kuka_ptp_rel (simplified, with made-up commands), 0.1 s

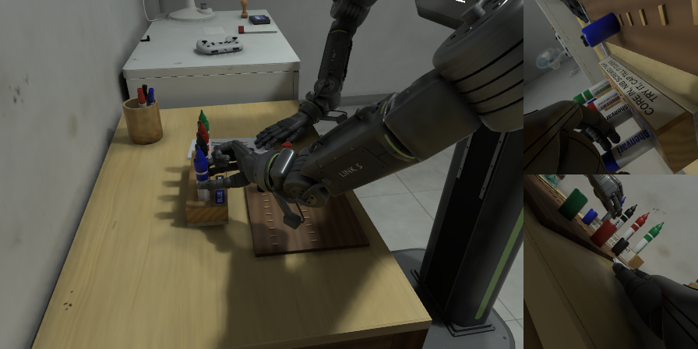R joints 12 55 -74 106 -57 -29 104, 370 -151 707, 35 20 -91, 79 45 41, 25, tips 46 87 63, 23 120 81, 4 129 86, -15 122 82, -34 103 72. L joints 71 41 -124 92 102 38 -106, 569 114 833, 97 -9 -24, 9 100 0, 31, tips 12 -18 105, 20 -61 105, 6 -61 106, -8 -34 55, -18 -33 50. Torso joints 737. Base. Camera 555 682 1195, -13 -83 -54, -99 16 -1

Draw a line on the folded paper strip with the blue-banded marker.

R: GRIP(23.7)
